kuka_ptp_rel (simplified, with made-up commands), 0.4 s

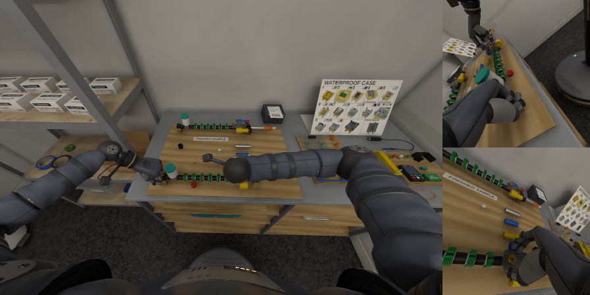R joints 68 24 -95 119 32 -106 116, 440 -60 92, 1 0 -100, 92 -39 1, 36, tips 16 21 124, 24 72 125, 6 71 125, -10 41 63, -22 40 57. L joints 25 63 -41 99 100 -67 -74, 421 286 41, 2 -2 -100, 0 100 -2, 0, tips 35 -65 102, 20 -42 64, 5 -41 64, -10 -37 59, -22 -37 55. Torso joints 784. Base. Head 2 50. Camera 125 2 631, 64 2 -77, 3 -100 0

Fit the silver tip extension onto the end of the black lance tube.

R: PTP_REL {A1 4.64, A2 3.58, A3 1.10, A4 -5.16, A5 2.77, A6 10.13, A7 -10.70}
R: GRIP(34.4)
R: SET_thumb({thumb_x -1.6, thumb_y 2.0, thumb_z 0.3})
R: SET_ring({ring_x 0.0, ring_y -0.1, ring_z 1.4})
